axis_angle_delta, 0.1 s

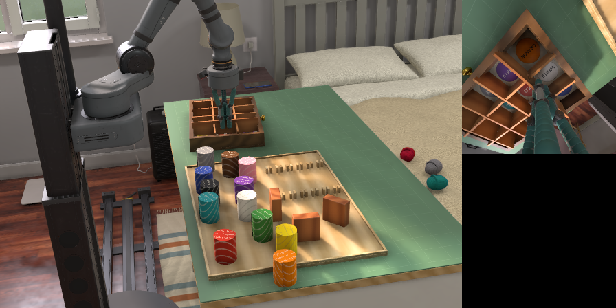R 432 157 56, 0 0 -100, -12 -99 0, 10. Base. Camera 156 -1715 861, 14 89 -44, 98 -18 -5

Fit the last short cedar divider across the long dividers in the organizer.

position: 0.0 0.0 -0.5; rotation: -0.04 -0.98 0.20 0.1; gripper: 0.0
